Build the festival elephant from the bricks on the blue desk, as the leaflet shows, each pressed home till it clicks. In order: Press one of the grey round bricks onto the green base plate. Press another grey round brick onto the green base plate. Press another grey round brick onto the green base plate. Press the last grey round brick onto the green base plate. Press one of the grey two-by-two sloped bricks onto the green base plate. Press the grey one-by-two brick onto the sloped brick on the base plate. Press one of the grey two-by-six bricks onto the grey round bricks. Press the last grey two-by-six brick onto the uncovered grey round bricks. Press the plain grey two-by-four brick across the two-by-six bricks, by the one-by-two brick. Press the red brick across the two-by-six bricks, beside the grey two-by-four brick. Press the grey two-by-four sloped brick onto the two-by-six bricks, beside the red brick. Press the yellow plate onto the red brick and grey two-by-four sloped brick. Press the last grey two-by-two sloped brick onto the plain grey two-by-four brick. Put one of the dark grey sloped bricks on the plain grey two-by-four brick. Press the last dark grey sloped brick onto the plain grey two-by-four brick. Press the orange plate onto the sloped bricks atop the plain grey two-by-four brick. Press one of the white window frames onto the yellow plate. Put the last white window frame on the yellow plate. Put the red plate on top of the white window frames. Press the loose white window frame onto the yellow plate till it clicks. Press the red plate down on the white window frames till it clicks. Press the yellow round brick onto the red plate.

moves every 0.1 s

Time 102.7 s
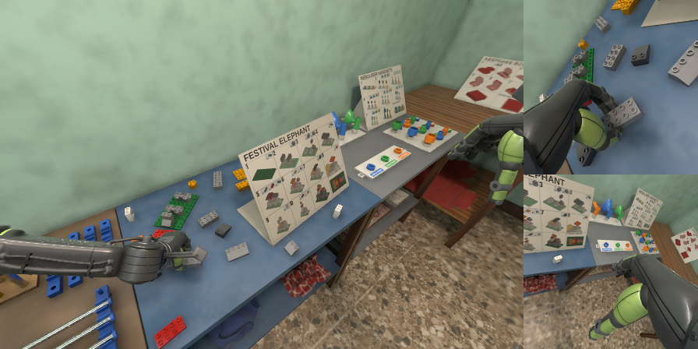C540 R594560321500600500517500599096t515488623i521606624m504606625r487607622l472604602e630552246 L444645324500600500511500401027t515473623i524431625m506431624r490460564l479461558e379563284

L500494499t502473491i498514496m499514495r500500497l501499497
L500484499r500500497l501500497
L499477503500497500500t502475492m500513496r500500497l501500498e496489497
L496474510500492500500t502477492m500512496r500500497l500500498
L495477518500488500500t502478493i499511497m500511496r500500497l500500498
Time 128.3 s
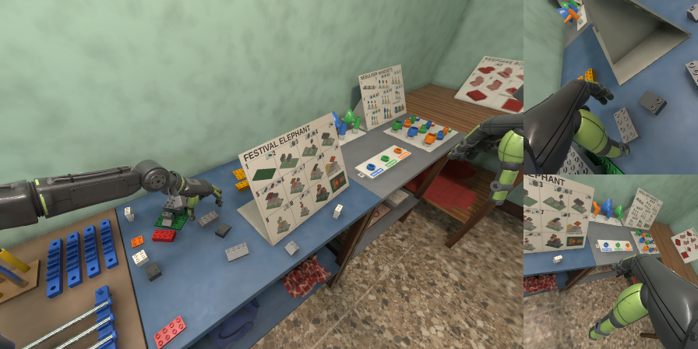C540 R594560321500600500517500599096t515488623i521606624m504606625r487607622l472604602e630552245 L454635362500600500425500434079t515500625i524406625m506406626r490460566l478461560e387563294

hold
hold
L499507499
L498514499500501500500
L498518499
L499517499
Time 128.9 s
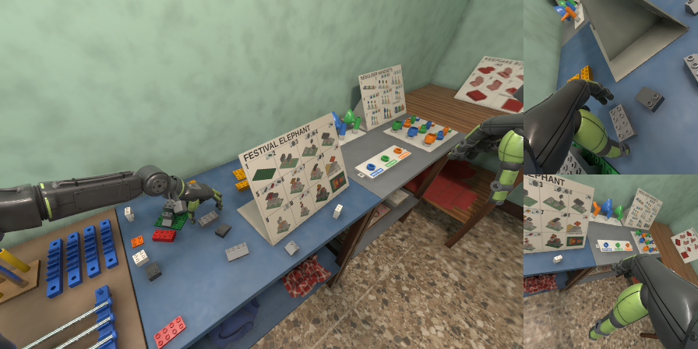C540 R594560321500600500517500599096t515488623i521606624m504606625r487607622l472604602e630552245 L453640362500600500424500435079t515500625i524406625m506406626r490460566l478461560e387565295

L500513499
L500509499e503501503
L500505499
L500502500
hold
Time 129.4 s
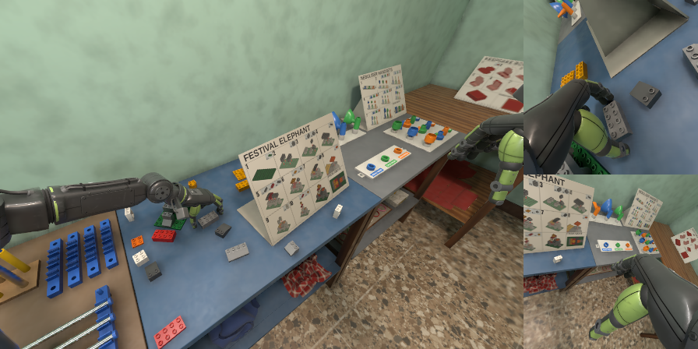C540 R594560321500600500517500599096t515488623i521606624m504606625r487607622l472604602e630552245 L453645362500600500424500435079t515500625i524406625m506406626r490460566l478461560e389566296

hold
L500499499
hold
Lt500495500i500506500m500506500
Lt500489500i500512500m500512500
Lt500489500i500511500
Lt500496500i500501500m500502500
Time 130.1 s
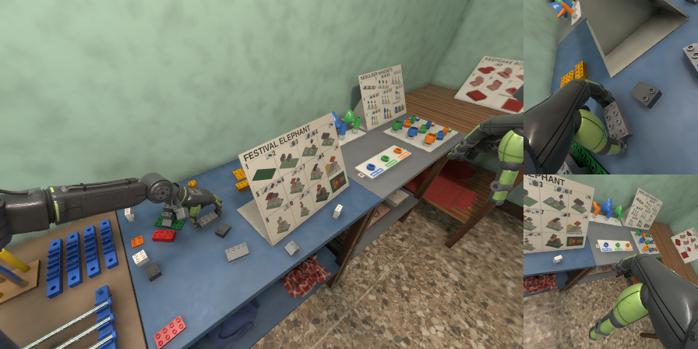C540 R594560321500600500517500599096t515488623i521606624m504606625r487607622l472604602e630552245 L453645362500600500424500435061t515492625i524416626m506416626r490460566l478461560e389566296

Lt500486499i499505500m500505499r500500498l501500498
Lt501475497i499511499m500511497r500500497
L500498499t502472496i499515499m499514497r500500497l501500497
L500490499i499516499m499516497r500500497
L498480499500499500500t501477497i499513499m499514498r500500497l501500497
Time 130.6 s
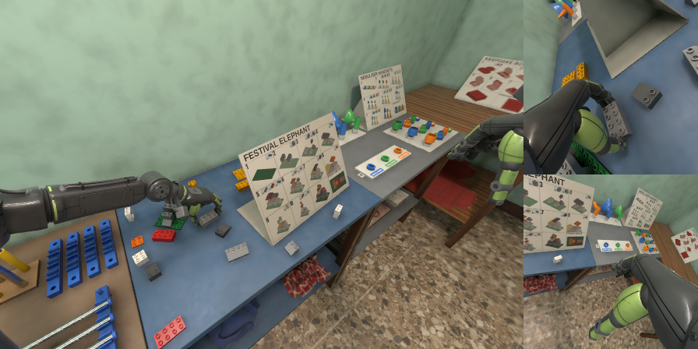C540 R594560321500600500517500599096t515488623i521606624m504606625r487607622l472604602e630552245 L453643362500600500424500435058t515490625i524417626m506417625r490460562l479461556e388566296

L493472500500496500500t501479497i499511499m500511498r500500497
L487469501500492500500t501481498i500509499m500509499r500500497l500500498
L480474502500487499500t501483498i500508499m500508498r500500497l500500498
L475481503500484499500t501485499m500508499l500500498
L473486503500483500500t501486499i499507500m500507499r500499498l500499498
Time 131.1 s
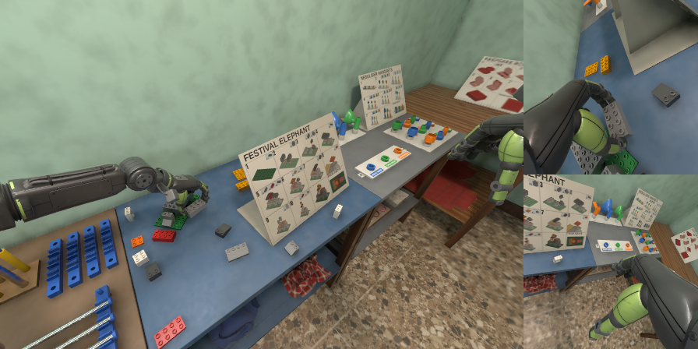C540 R594560321500600500517500599096t515488623i521606624m504606625r487607622l472604602e630552245 L444630363501600500440500420059t515491625i524417625m506417625r491460558l479461553e383561290

L473488504500484500500
L473489503500484500500t500487499i500506500l500499499
L474489503500483500500r499499499l500499499
L473489504500483501500
L474491504500484501500
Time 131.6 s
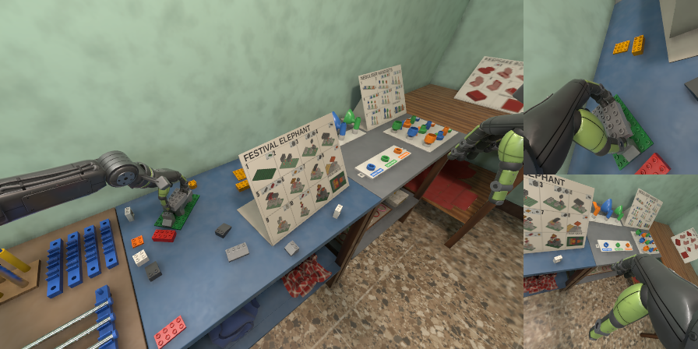C540 R594560321500600500517500599096t515488623i521606624m504606625r487607622l472604602e630552245 L429625366500600500467500406059t515491625i524417626m506417625r490459557l478459551e378559283

L476499503500485500500r500498499l500499500e497496496
L481508502500488500500
L489514501500492500500
L495515499
L499509499
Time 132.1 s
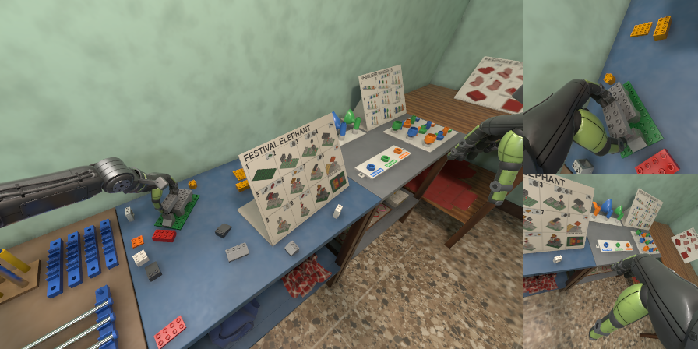C540 R594560321500600500517500599096t515488623i521606624m504606625r487607622l472604602e630552245 L423630367500600500482500402059t515491625i524417626m506417625r490457556l478458551e378559282

hold
hold
hold
L500501500
L500503500500500499500
L500504499
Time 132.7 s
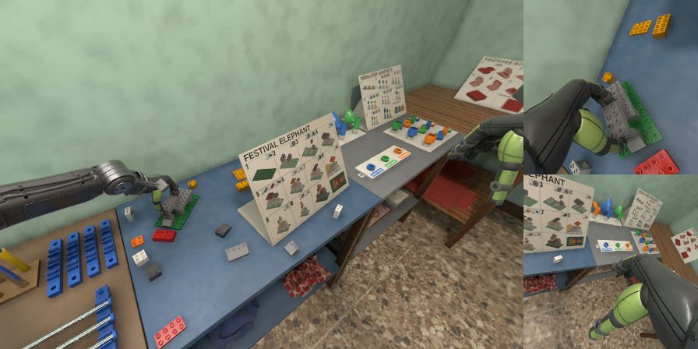C540 R594560321500600500517500599096t515488623i521606624m504606625r487607622l472604602e630552245 L423632367501600500482500402059t515491625i524417626m506417625r490457556l478458551e378560282

L500503499
L500503499
L500502499
L500502499
hold
L500501499
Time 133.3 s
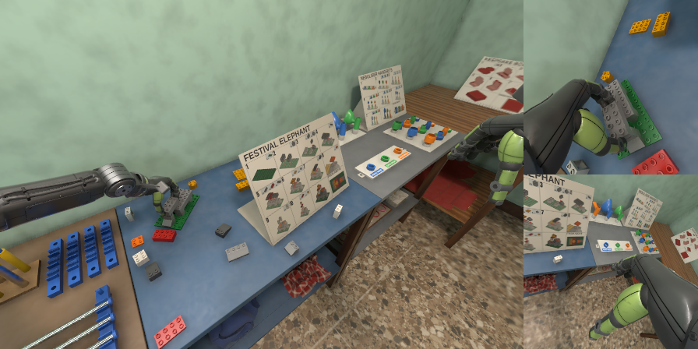C540 R594560321500600500517500599096t515488623i521606624m504606625r487607622l472604602e630552246 L422633367501600500482500402059t515491624i524417626m506417625r490457556l478458551e378560283

hold
Lt501486499
hold
Lt501490500i499505500m500505500
Lt500497500i500502500m500502500
Lt500501500i500499500m500499500
L500501499t500503500i500497500m500497500
Lt500504500i500494500m500495500
Lt500506500i500494500m500493500r500502504l501502502
Lt500503500m500495500r500501503l500501503
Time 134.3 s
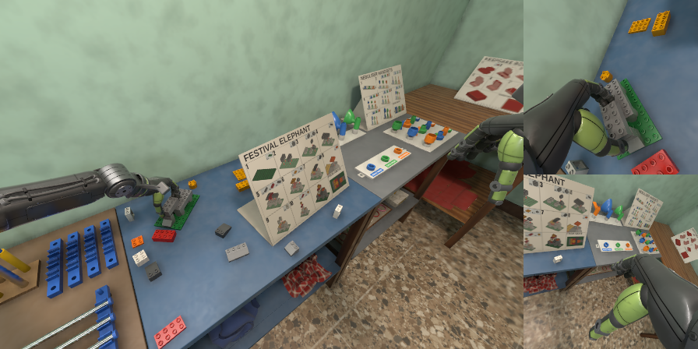C540 R594560321500600500517500599096t515488623i521606624m504606625r487607622l472604602e630552245 L423634367501600500482500402070t515496624i524411626m507411625r490458557l478459552e378561283

Lm500498500r500502507l501502505
L500497499r500500504l500501503
L500494499r500500504
L500490499r500500502l500500502
L500486499r500500502
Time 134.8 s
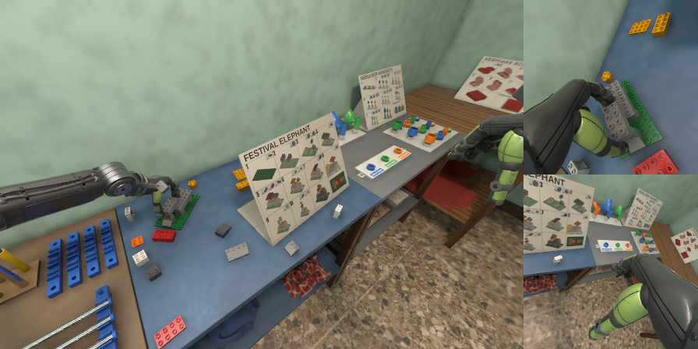C540 R594560321500600500517500599096t515488623i521606624m504606625r487607622l472604602e630552245 L422632367501600500482500402073t515497624i524410626m507409625r490459564l478460556e378560282

L500485499r500500502
L500490499l500500502
Lr500501501
hold
Ll501500501
L501499500t500494500i500505500m500506500
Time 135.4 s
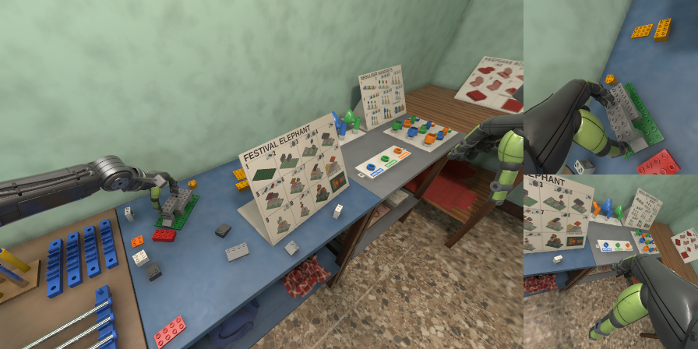C540 R594560321500600500517500599096t515488623i521606624m504606625r487607622l472604602e630552245 L422628367501600500482500402073t515497624i524410626m507409625r490460566l478461559e377559282

L501499502t500488500i500511500m500512500
L502499505t500489500i500511500m500512500
L502499506t500489500i500510500m500507500
L502499506t500497500i500505500m500505500
L501500506t500498500i500504500
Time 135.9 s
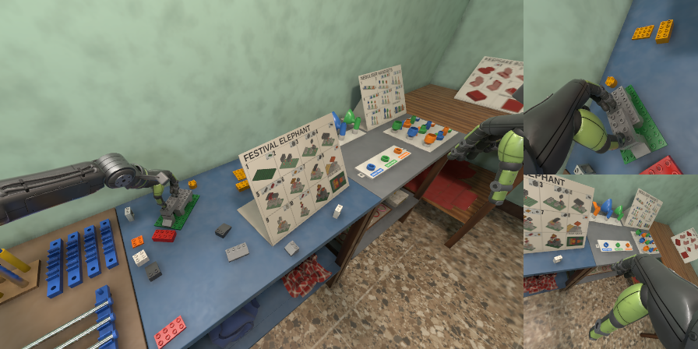C540 R594560321500600500517500599096t515488623i521606624m504606625r487607622l472604602e630552245 L423629369501600500482500402045t515483625i524424626m507423626r490460566l479461560e379559284

L501500507m500501500
L502499506500500501500t500493499i499505499m500504499r500500499l500500499
L502499506t500498500i500501500m500502500r499500500l500501500
L502499506i500499500m500501500r500500501
L502500506501500500500m500499500r500500501
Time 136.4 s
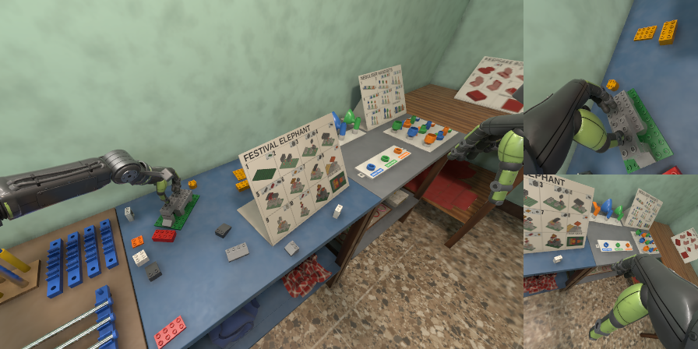C540 R594560321500600500517500599096t515488623i521606624m504606625r487607622l472604602e630552245 L424629373500600499482499402039t515481624i524427625m507426625r490460566l479461560e381560287

L501502503m500499500
L500505500
L500508499
L500510499
L499513498
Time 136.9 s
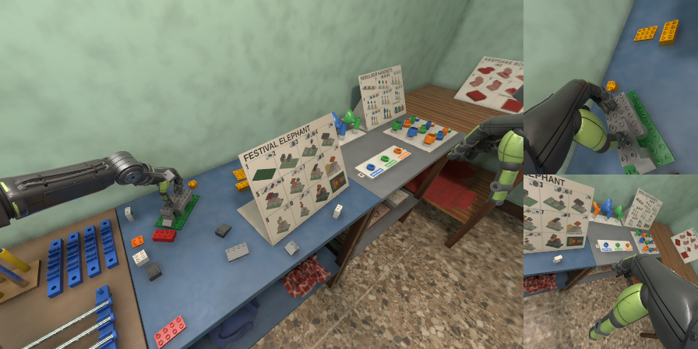C540 R594560321500600500517500599096t515488623i521606624m504606625r487607622l472604602e630553246 L424631375501600501482501402041t515482624i524425625m507426625r490460566l479461560e382561289

L499515498
L498516499
L497517498
L497517498t503498500
L497516498t503498501
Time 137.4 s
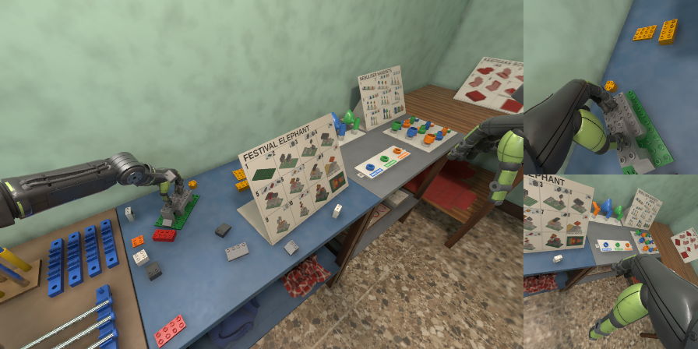C540 R594560321499600500517500599096t515488623i521606624m504606625r487607622l472604602e629553247 L424632376501600500482500402042t513482624i524425625m507426625r490460566l479461560e382561291

L497510498t504498501
L497503498
L498495499t504498501e498496498
L499488499e498494498
L500488498
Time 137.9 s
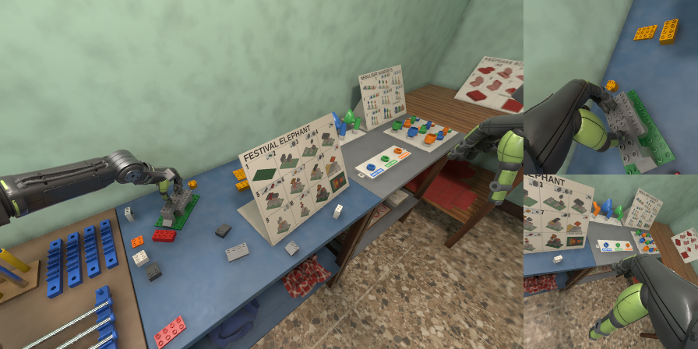C540 R594561321500600500517500599096t515488623i521606624m504606625r487607622l472604602e630553245 L424630375500600499482499402039t517480625i524425625m507426625r490460566l479461560e382560288

Lt499501500
hold
Lt498502500
L500498500t499506500i500495500m500495500
L500490499500498500500t499517500i500483500m500483500
